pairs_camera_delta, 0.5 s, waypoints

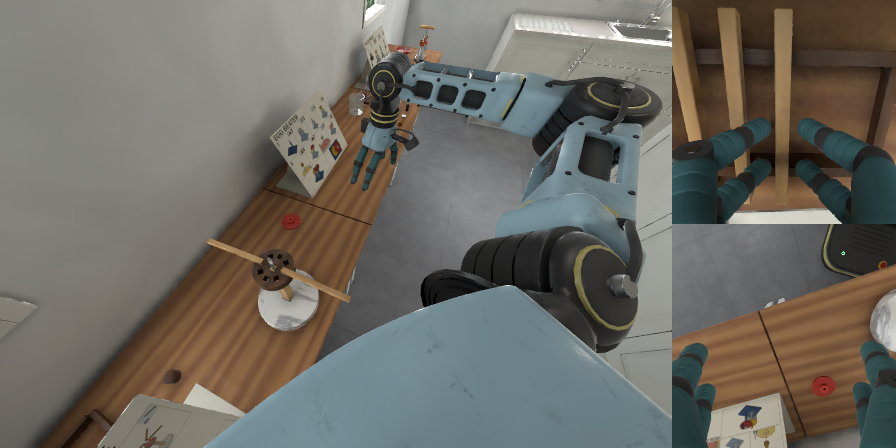R 104 -147 601, 0 59 81, -65 61 -45, 112, tips 18 -66 131, 19 67 131, -19 66 131, -19 -66 131. L -590 545 456, 0 58 81, 44 -73 52, 19, tips 19 18 131, 19 -18 131, -19 -18 131, -19 18 131. Base. Camera 742, 0 -58 -81

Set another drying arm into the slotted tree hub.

R: position x=+0 y=+0 z=+1 thumb thumb_x=+0 thumb_y=+0 thumb_z=+0 index index_x=+0 index_y=+0 index_z=+0 middle middle_x=+0 middle_y=+0 middle_z=+0 ring ring_x=+0 ring_y=+0 ring_z=+0 | L: position x=+2 y=+9 z=+11 rotation rx=+0.1 ry=+0.1 rz=+0.2 thumb thumb_x=+0 thumb_y=+0 thumb_z=+0 index index_x=+0 index_y=+0 index_z=+0 middle middle_x=+0 middle_y=+1 middle_z=-1 ring ring_x=+0 ring_y=+0 ring_z=+0 | base forward=+0 left=+0 turn_left=+0.0
